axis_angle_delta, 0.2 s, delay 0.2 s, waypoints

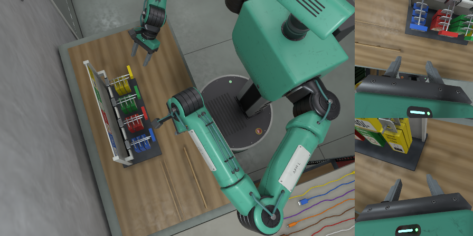R 508 -289 1013, 54 24 -81, 39 -92 -1, 62. L 512 73 1163, 18 -2 -98, -10 -100 0, 62. Base. Camera 596 251 2051, -11 -21 -97, -90 44 1

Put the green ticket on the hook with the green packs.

done
